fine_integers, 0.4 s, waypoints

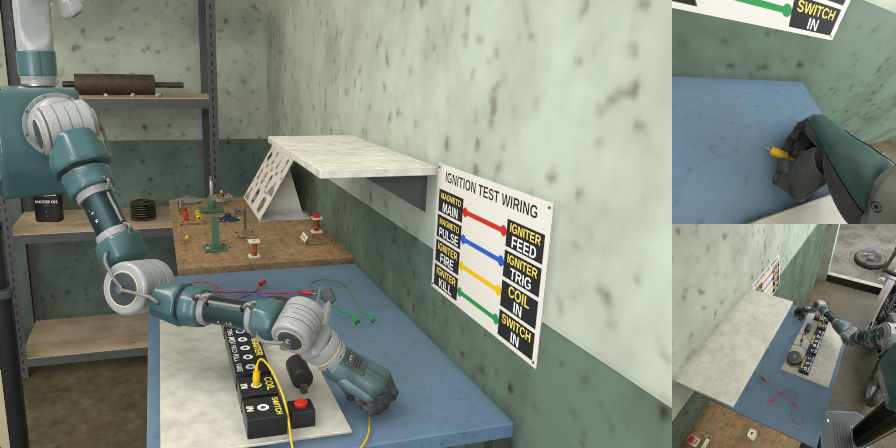R 417 -676 -4, 31 23 -92, 60 -80 0, 1, tips 18 34 106, 19 59 108, 6 43 74, -10 40 66, -22 39 60. Base. Camera -232 -1448 584, 57 78 -25, 81 -59 2
41708,-67562,-368,-28145,-9343,-5642,137,1784,3450,10646,1851,5860,10824,645,4314,7427,-1008,4005,6613,-2168,3940,5954,0,0,0

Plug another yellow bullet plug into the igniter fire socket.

41778,-67534,-501,-28133,-9343,-5638,0,1881,4420,10097,2042,4883,10268,645,4313,7127,-1008,4005,6313,-2068,3940,5654,4,1,-1
